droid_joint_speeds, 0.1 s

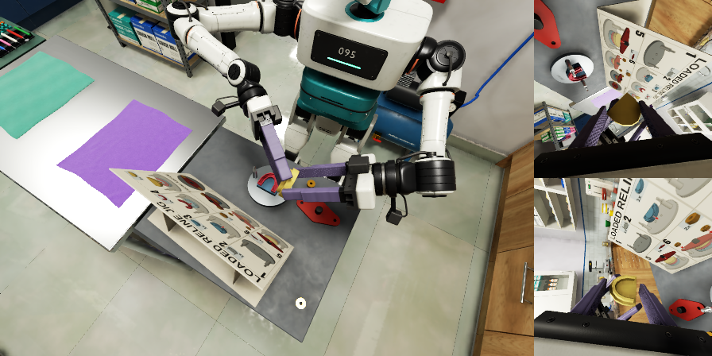R joints 101 46 -91 115 -123 28 140, 564 6 257, 63 72 -30, -27 -17 -95, 74. L joints 59 21 -19 93 -97 85 126, 561 32 246, 26 -86 -44, 90 6 42, 74. Torso joints 329. Base. Camera 796 86 736, -40 -21 -89, -46 89 0

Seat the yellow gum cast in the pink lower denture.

[0.18, 0.39, -0.05, 0.30, 0.36, 0.01, -0.39, 0.42, 0.03, -0.01, -0.03, -0.05, 0.02, 0.03, -0.14, 0.50, 0.000, 0.000, 0.000, 0.00]
